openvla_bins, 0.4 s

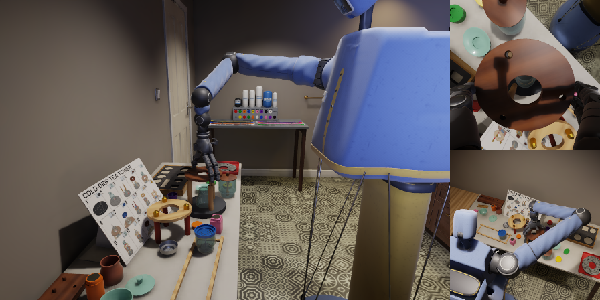R -102 111 1340, 0 96 28, 56 23 -80, 152, tips 0 -101 170, 15 99 172, -15 100 171. Base. Camera 661, -1 -96 -27

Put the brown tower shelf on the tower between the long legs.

128 135 130 128 128 128 255 128 128 128 128 128 128 128 128 128 128 128 128
